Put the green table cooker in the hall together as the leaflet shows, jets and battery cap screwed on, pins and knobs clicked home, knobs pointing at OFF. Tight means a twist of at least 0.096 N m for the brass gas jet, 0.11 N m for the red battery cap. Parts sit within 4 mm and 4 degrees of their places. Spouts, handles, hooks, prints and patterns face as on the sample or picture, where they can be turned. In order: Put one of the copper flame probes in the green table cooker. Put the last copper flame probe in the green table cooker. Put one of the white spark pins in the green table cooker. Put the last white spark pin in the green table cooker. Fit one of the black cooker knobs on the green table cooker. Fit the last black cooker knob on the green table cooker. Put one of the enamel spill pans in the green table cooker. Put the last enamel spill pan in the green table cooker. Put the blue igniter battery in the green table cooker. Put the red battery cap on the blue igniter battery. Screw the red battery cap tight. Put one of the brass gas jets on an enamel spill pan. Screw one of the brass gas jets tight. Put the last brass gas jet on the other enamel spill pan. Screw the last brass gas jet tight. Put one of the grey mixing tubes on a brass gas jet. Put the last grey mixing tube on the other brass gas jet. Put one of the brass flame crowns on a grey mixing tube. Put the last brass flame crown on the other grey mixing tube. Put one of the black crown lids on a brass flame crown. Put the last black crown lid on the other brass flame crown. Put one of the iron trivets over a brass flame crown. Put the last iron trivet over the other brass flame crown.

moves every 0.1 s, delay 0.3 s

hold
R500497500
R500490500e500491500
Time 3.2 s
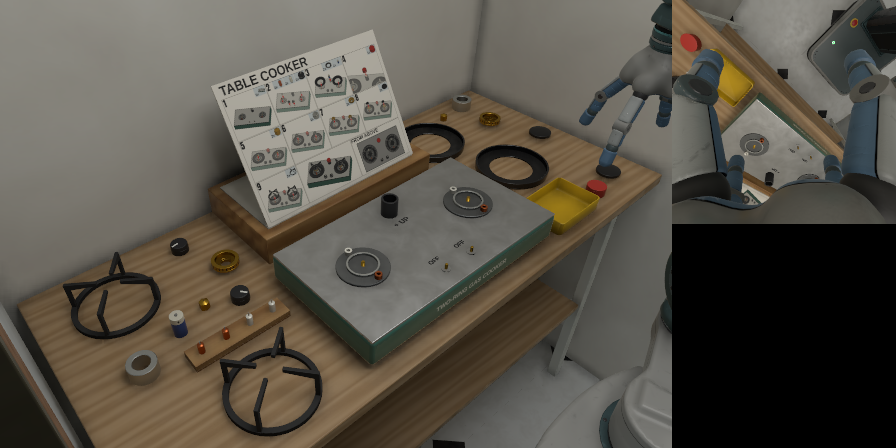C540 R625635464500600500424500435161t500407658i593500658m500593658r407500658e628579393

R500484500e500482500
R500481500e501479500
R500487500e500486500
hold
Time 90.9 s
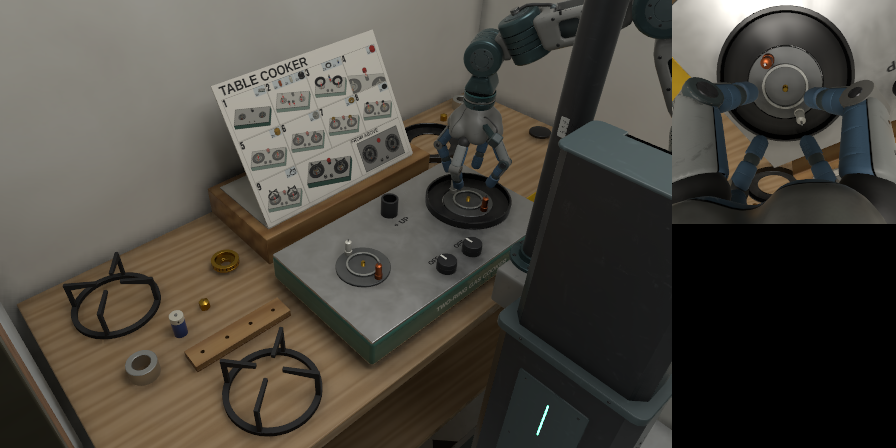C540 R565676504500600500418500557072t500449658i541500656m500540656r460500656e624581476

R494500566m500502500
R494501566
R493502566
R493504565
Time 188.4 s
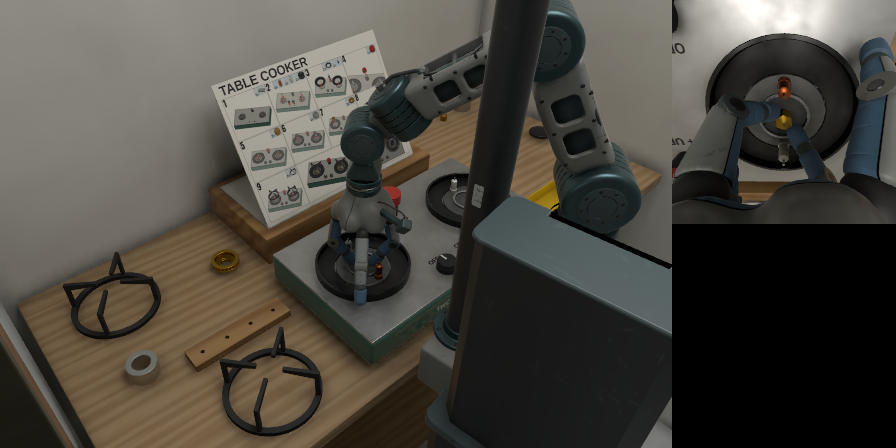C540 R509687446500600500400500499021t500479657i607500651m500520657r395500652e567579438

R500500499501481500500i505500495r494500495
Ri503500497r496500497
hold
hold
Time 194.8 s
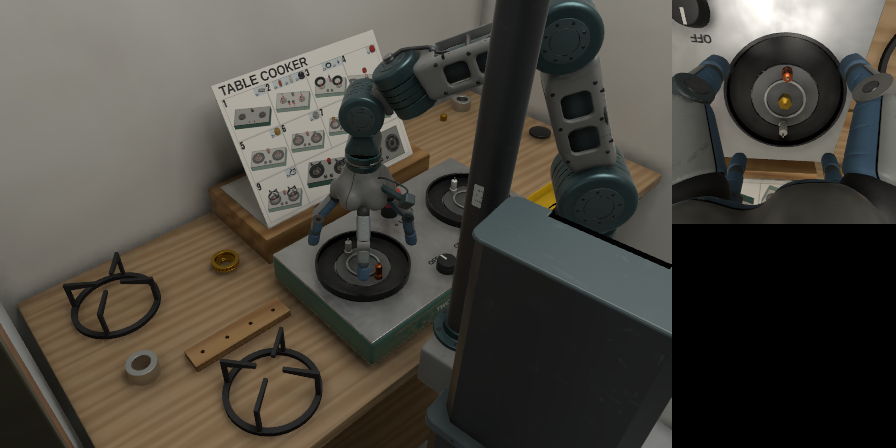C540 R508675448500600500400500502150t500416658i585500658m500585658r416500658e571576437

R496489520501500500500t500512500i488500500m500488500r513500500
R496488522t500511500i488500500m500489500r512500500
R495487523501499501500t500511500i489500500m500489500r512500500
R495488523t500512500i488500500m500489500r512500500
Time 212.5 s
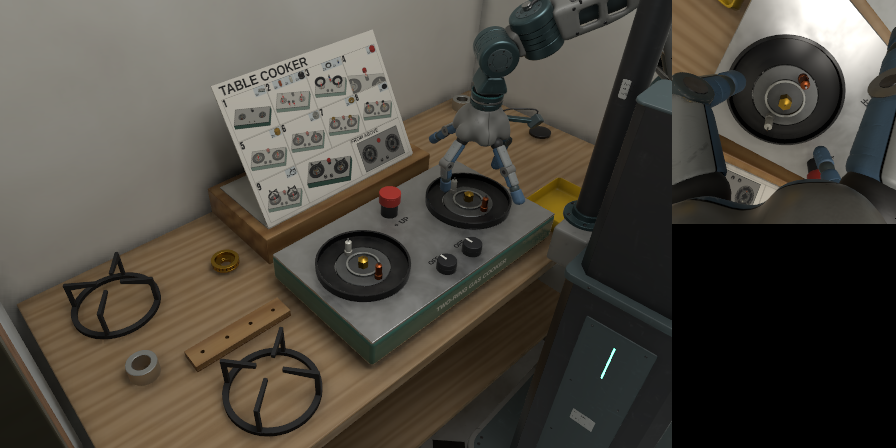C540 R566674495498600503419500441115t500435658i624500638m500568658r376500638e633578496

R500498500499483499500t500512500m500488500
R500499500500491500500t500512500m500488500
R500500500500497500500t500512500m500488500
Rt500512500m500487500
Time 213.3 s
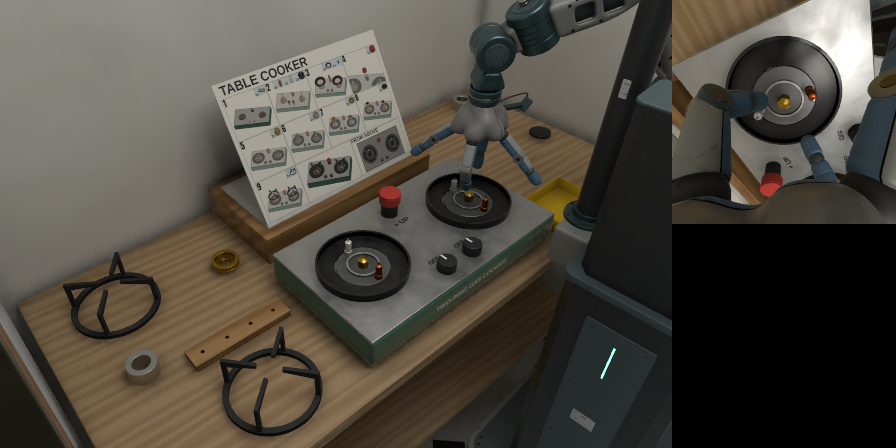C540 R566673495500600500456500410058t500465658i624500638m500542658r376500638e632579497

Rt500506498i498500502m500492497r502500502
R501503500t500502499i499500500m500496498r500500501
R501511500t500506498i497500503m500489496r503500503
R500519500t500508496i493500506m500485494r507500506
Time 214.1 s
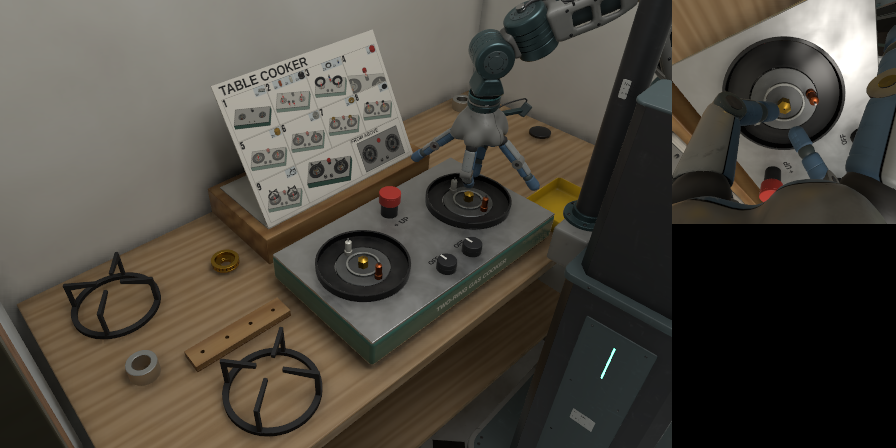C540 R566676495500600500456500410023t500479656i622500640m500521655r378500640e630580497

R500508500
hold
hold
R500499500500502500500t500505500m500495500
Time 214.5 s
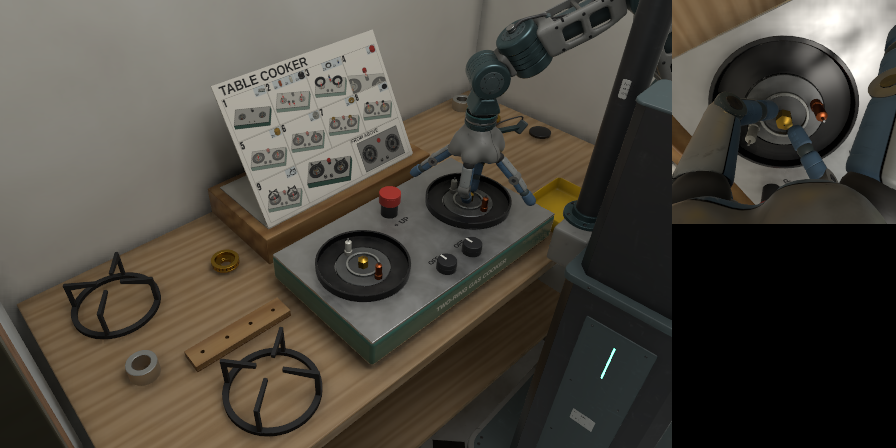C540 R566686495500600500456500410026t500477657i623500639m500522657r377500639e627582497

R500498500500503500500
Rt500505500m500495500
R500499499500504500500t500505500m500495500
R500500500500520500500t500505500m500495500
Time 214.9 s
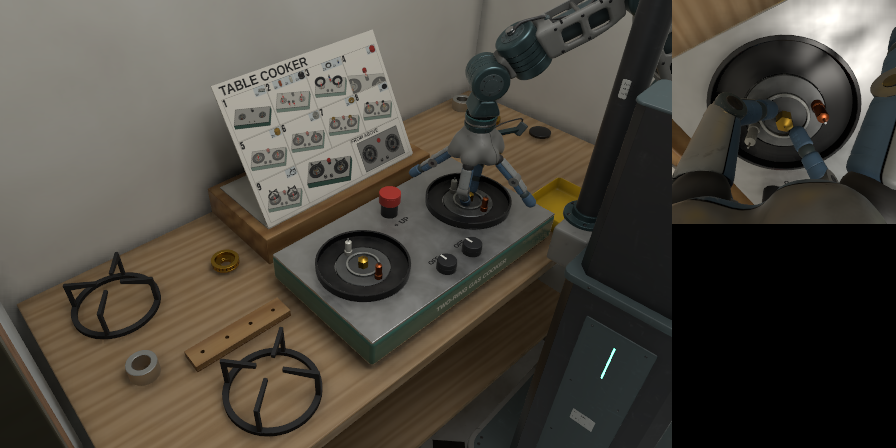C540 R566686495500600500454500411024t500479658i624500638m500522658r376500638e627582497

R500500500500538500500t500506500m500495500
R501500500500548500500t500503498i499500501m500495497
R500500500500550500500t500507495i496500504m500488493r503500503
R500500500500550500500t500511493i493500506m500481489r507500506
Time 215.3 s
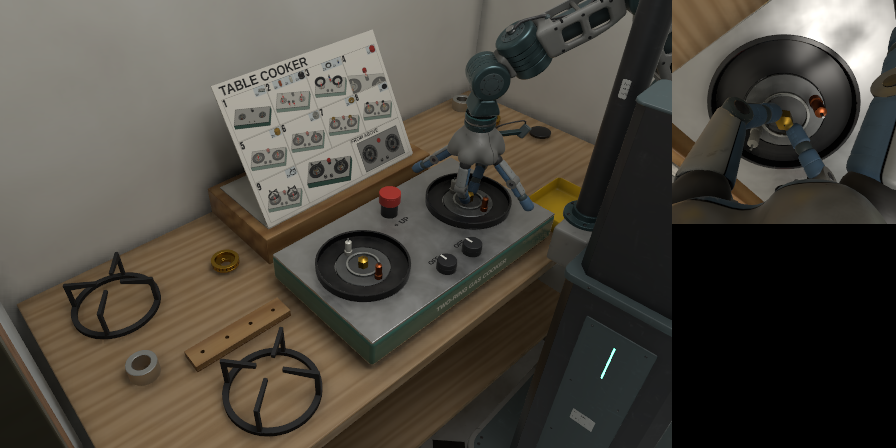C540 R566686495500600500444500417016t500483658i624500638m500518658r376500638e627582497

R500500500500550500500t500512493m500481489r507500506
R500499500500551500500i493500505m500482490r507500506
R500499500500547500500i493500505r507500505
R500499500500530500500i493500505r507500505
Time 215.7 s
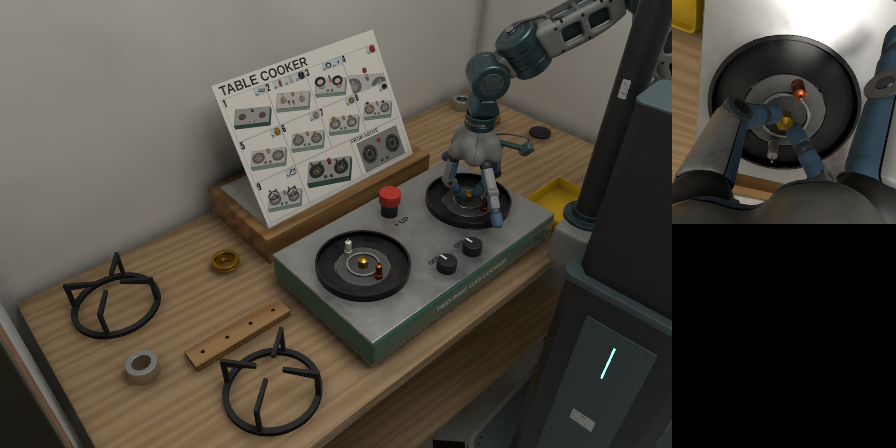C540 R566686495500600500402500482013t500485657i620500642m500516657r379500641e627582497

R500499500500512501500i493500505r507500505
Ri493500505r507500505
Ri493500504r507500505
Ri493500504
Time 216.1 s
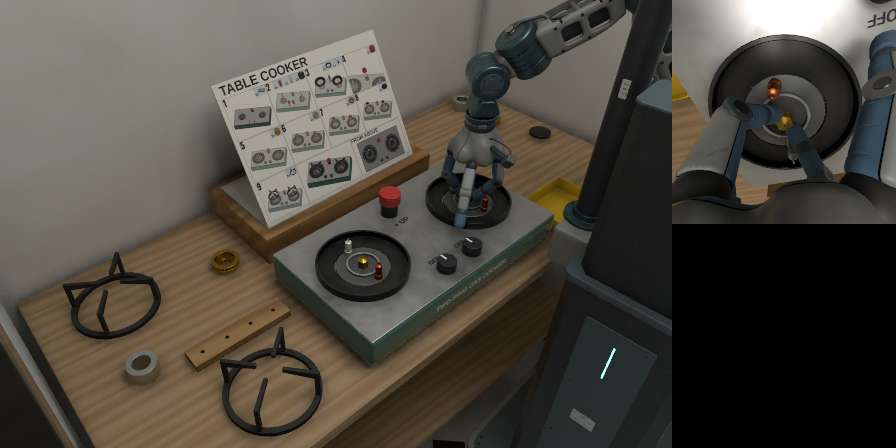C540 R566686495500600500406500535013t500485657i612500648m500516657r388500648e626582497

Ri493500504r501500501
Ri493500504r497500498
R500498500
hold
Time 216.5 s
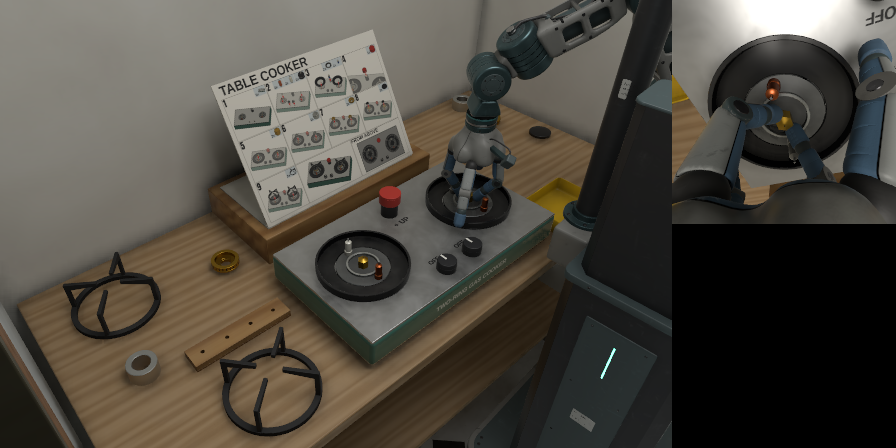C540 R566686495500600500406500535013t500485657i604500653m500516657r395500653e627581497

hold
R500498500500498500500t500508496m500486493
R499498500500493500500t500503499m500495498
R499498500500474500500t500499500i501500500m500501500r501500500
R500499500500455500500t500497500m500503500
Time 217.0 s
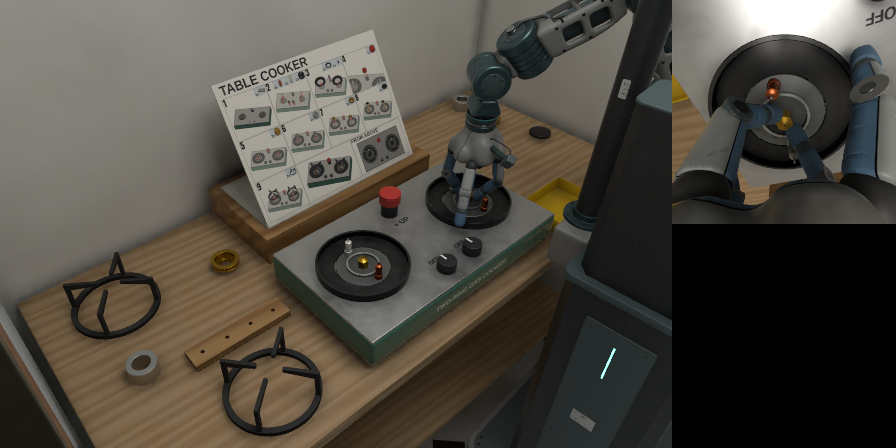C540 R566686495500600500406500535013t500485657i598500656m500516657r392500651e627581497

R500499501500445500500t500496499m500506500
R501500500500443500500t500494500i511500494m500507500r492500494
R501500500501443500500t500494500i512500493m500505500r489500492
R501500499501443500500t500497500i518500487r488500491
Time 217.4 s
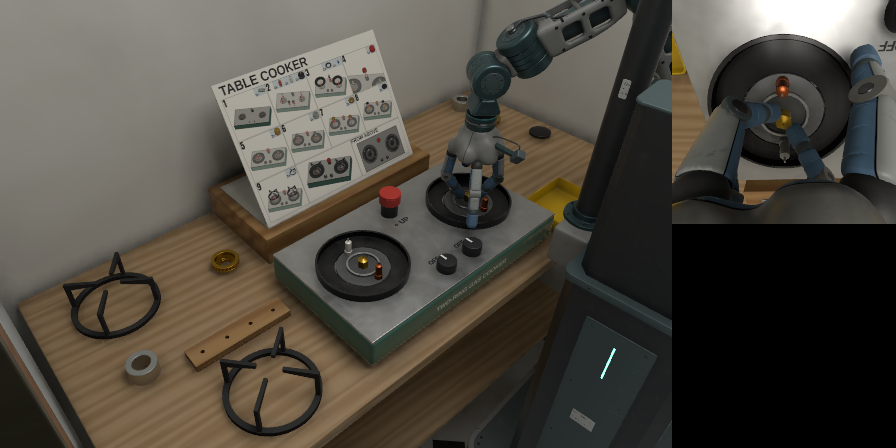C540 R566685495500600500400500501017t500482658i599500656m500518657r392500651e627581497

R500500500500443499500i514500490r491500493
R500500500500443499500t500501500i509500493r493500494
R500500500500443500500i508500493
R500500499500446501500
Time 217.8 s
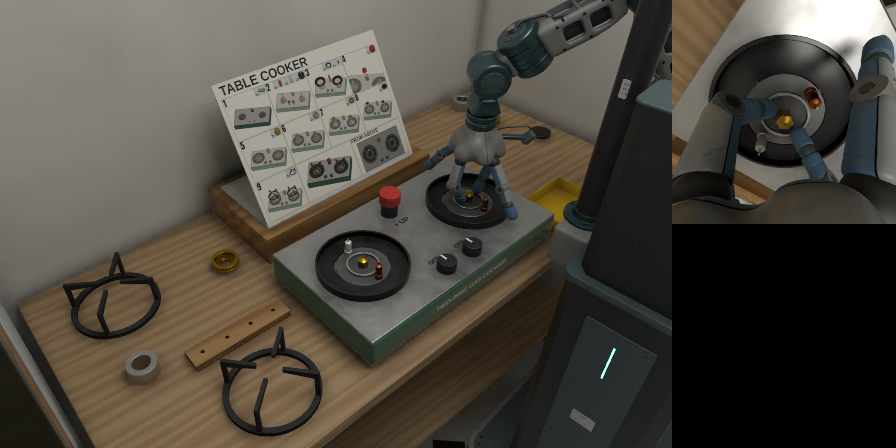C540 R566685495499600500431500428029t500476657i611500649m500524657r383500644e627581497

R500500500500465500500i504500496
Rr499500499
hold
hold
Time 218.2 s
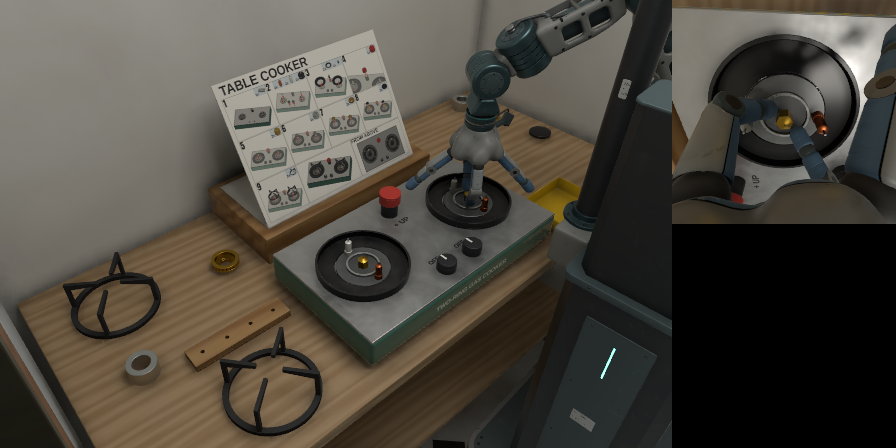C540 R566685495500600500504500400029t500476657i622500640m500524657r377500639e627582497

hold
hold
R501501500
hold
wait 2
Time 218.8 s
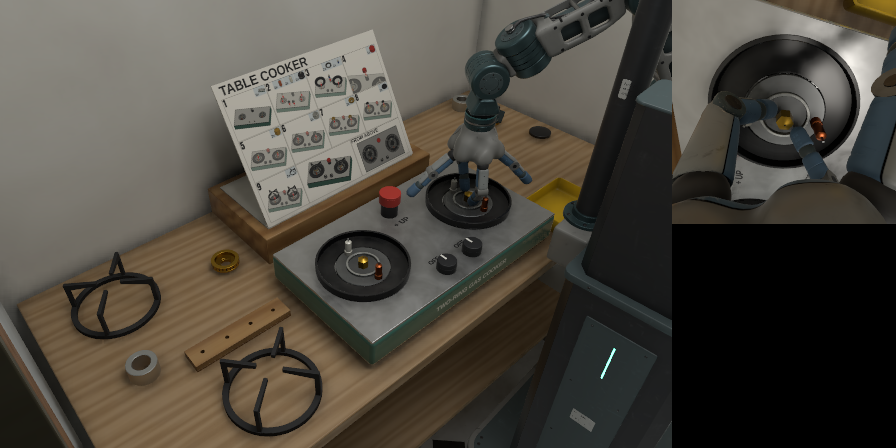C540 R566685495500600500516500401029t500476657i624500638m500524657r376500638e627582497

R500500500500495500500t500505500m500495500
R500500500500491500500
R500500499500492500500t500505500m500495500
R500499499500501500500t500505500m500495500
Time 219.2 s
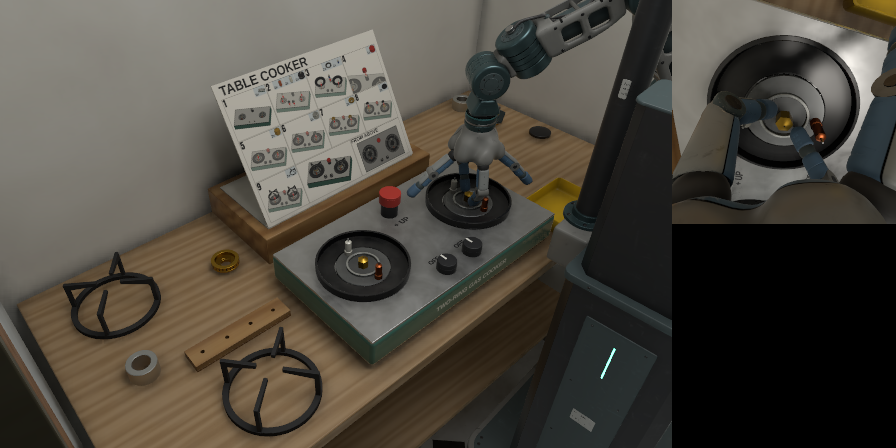C540 R566686495500600500516500401029t500477657i624500638m500524657r376500638e627582497

R500499500500524500500t500505500m500495500
R500500500500546500500t500505500m500495500
R500500500500558500500t500502499m500496498r500500501
R500500500500561500500t500506496i497500503m500489494r503500503
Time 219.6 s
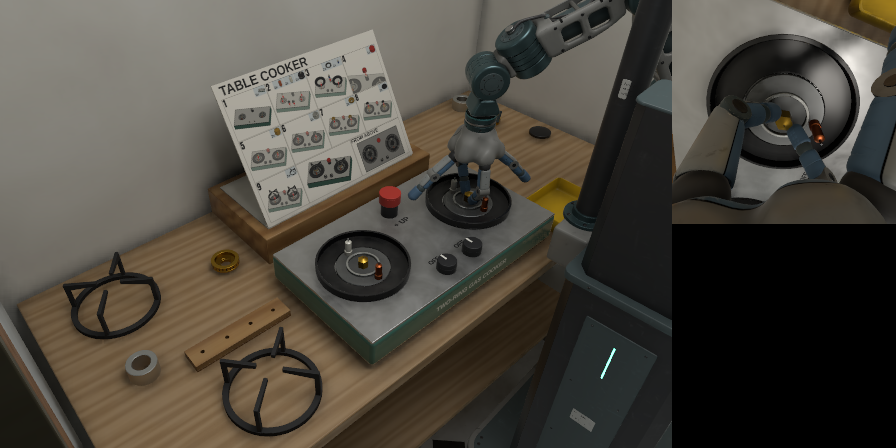C540 R566686495500600500519500402017t500483658i624500638m500518658r376500638e626582497

R500501500500561500500t500511493i495500505m500482489r507500506
R500500500500561500500t500512493i493500506m500481489
R500499500500561500500i493500505m500482490r507500505e502504501
R500499500500560500500i493500505r507500505
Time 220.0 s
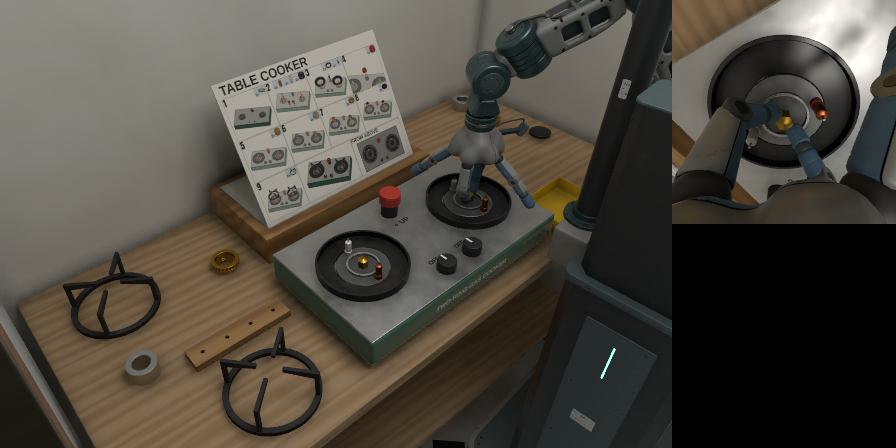C540 R566686495500600500441500419014t500484657i623500639m500517658r377500639e627581497

R500499500500560500500i493500505r507500505
R500500500500557500500i493500505r507500505
R500499501500537500500i493500505r507500505
Ri493500504r507500504
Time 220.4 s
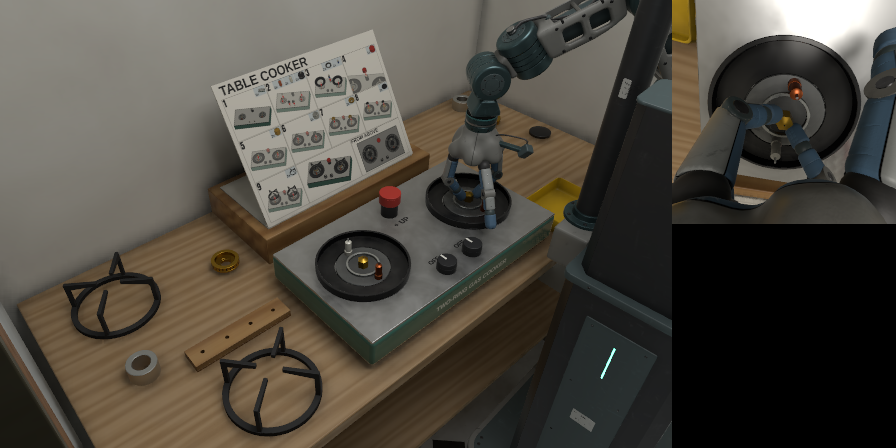C540 R566686495500600500400500492013t500485657i615500646m500516657r386500646e627582497

R500499500500502500500i493500504r507500504
Ri492500504r508500504
Ri492500504r507500504
R500499501500498500500t500506498i498500501m500491496r502500501
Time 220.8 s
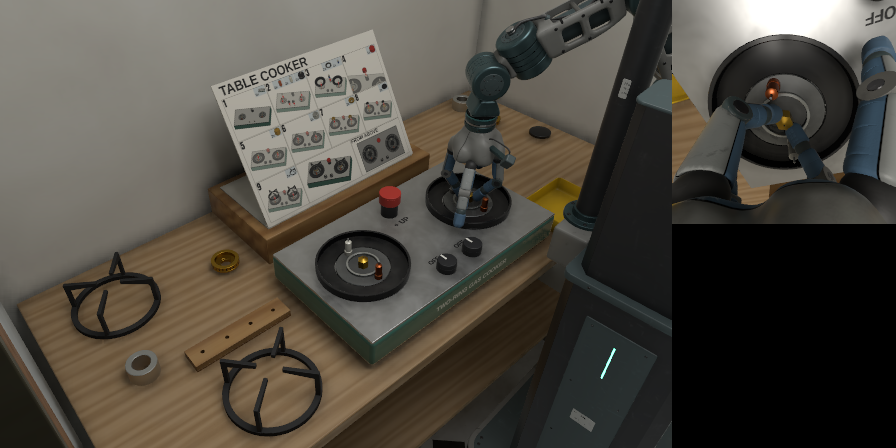C540 R566686495500600500407500536013t500484657i607500651m500516657r392500650e627582497

R500499501500497500500t500499500i504500498m500499500r496500498
R500499501500485500500t500498500m500502500
R500500500500464500500t500496500m500504500
R500500500500448500500t500495499i507500496m500506499r493500496
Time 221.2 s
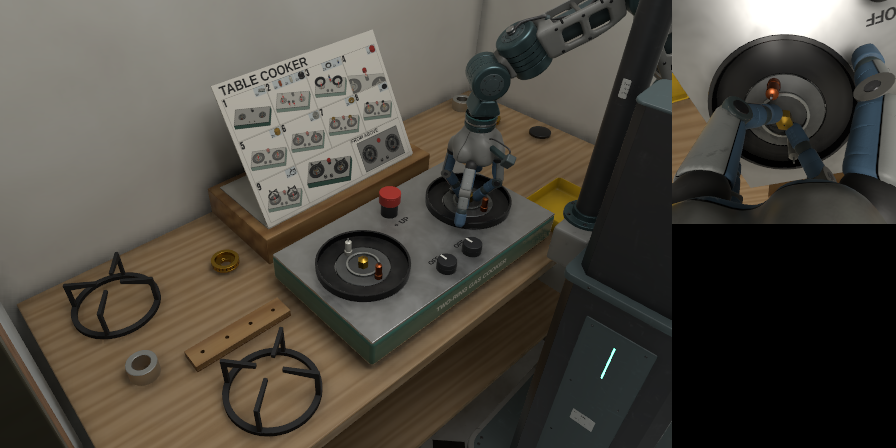C540 R566686495500600500406500534014t500484657i600500655m500516657r400500654e627582497

R500500499500443500500t500494500i513500492m500506500r487500492
R501500500500443500500t500496500i514500490m500504500r486500491
R501500500500443500500i513500490r487500490
R500500500500443500500i508500493r492500493
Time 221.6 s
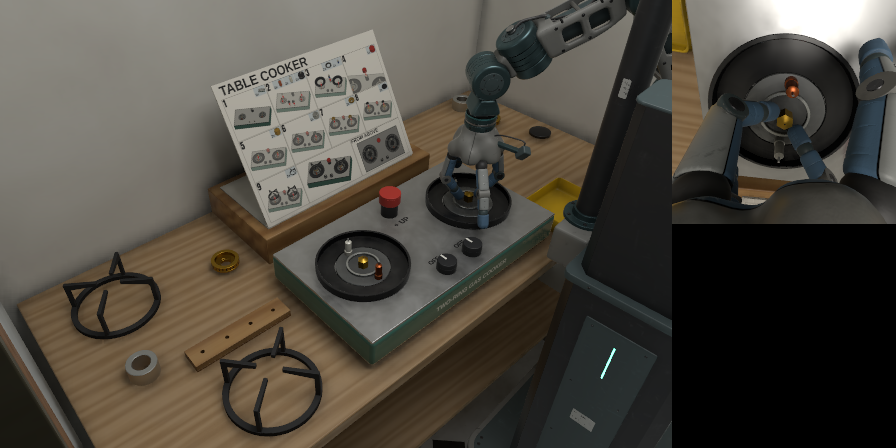C540 R566686495500600500402500481023t500479657i607500651m500521657r393500651e627582497

R500500499500443500500i506500495r494500495
R500500499500443500500
R500500500501443500500
R500500500501455500500
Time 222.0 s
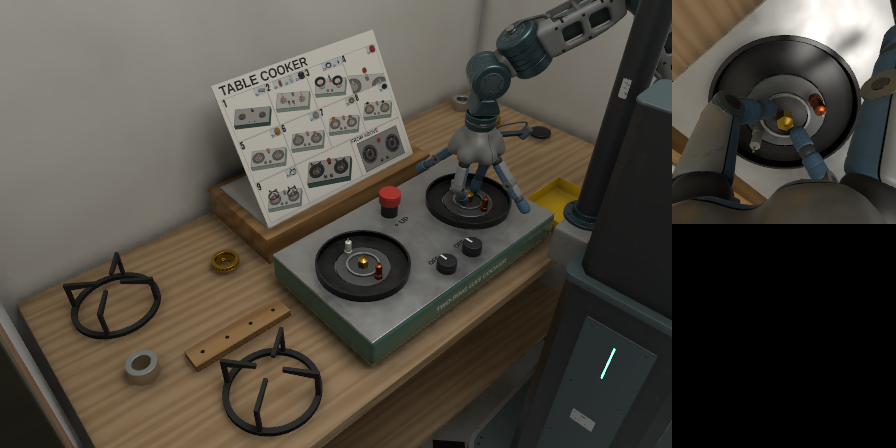C540 R566686495500600500447500415029t500476657i621500641m500524657r379500641e627582497

R500500500500477500500
hold
R500500500500500500500
hold
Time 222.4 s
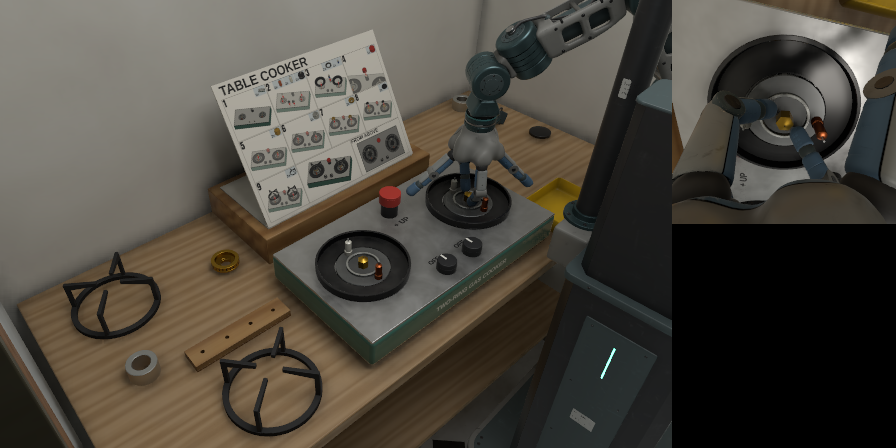C540 R566686495500600500514500401029t500476657i623500639m500524657r377500639e627582497

R500500500500499500500t500504500m500495500
R501499500500495500500
R501499500500492500500t500504500
R500500500500494500500t500504500m500495500
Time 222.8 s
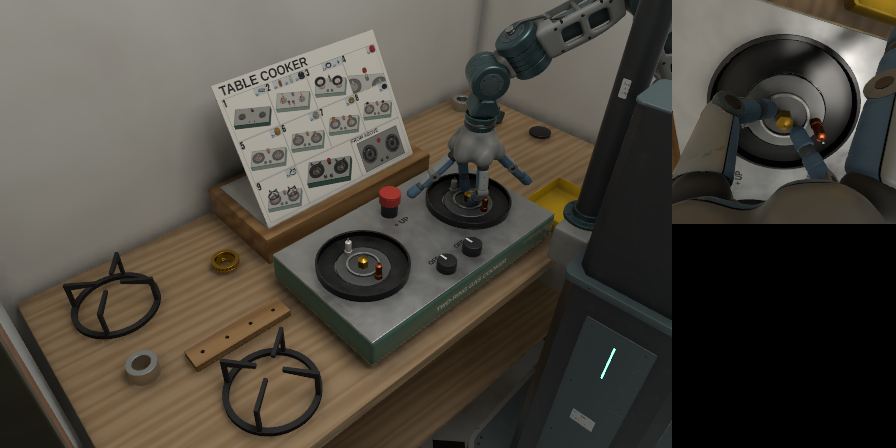C540 R566686495500600500516500401029t500476657i624500639m500524657r376500639e627582497

R500500500500501500500t500504500m500495500
R500500500500524500500t500504500m500495500
R500500500500547500500t500505500m500501500
R500500500500558500500t500502499m500495498
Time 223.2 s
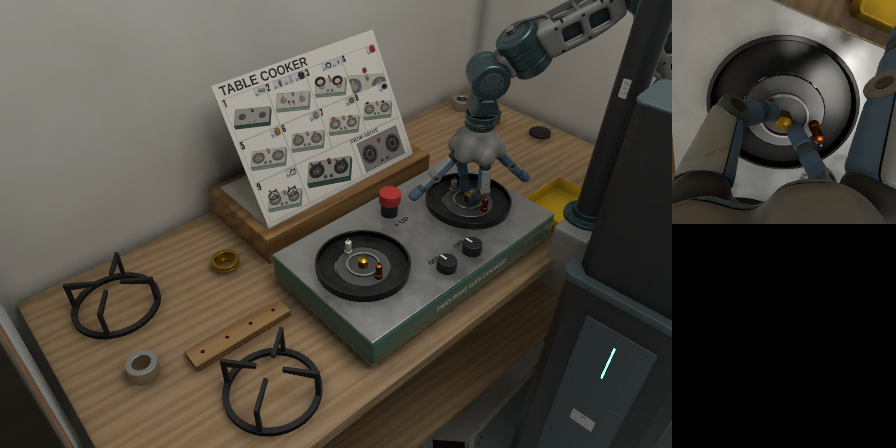C540 R566686495500600500524500403018t500481657i624500639m500518658r376500639e627582497

R500500500500560500500t500506497i498500502m500488494r502500502
R500500500500561500500t500509494i495500505m500480489r505500505
R500500500500561500500t500511494i493500506m500480489r507500506
R500500501500561500500i493500506m500480489r507500506
